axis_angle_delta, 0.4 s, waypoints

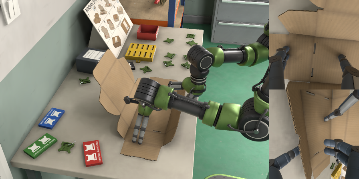R 397 -33 48, 62 0 -79, 79 1 62, 49, tips 0 -35 130, 12 31 131, -12 31 130. L 494 106 16, 15 2 -99, 1 -100 -2, 126, tips 0 76 145, 12 -74 147, -12 -75 146. Base. Camera 278 985 868, 21 -77 -60, -97 -26 -1

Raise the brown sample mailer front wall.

right position: 5.7 0.1 1.2; rotation: -0.11 -0.17 -0.98 0.7; gripper: 3.5; thumb: 0.0 0.6 -0.2; index: 0.0 0.0 0.0; middle: 0.0 -0.1 0.0
left position: -0.2 0.1 -1.5; rotation: 0.23 0.49 -0.84 0.3; thumb: 0.0 -0.2 0.1; middle: 0.0 0.5 0.3
base: 0.0 0.0 0.1
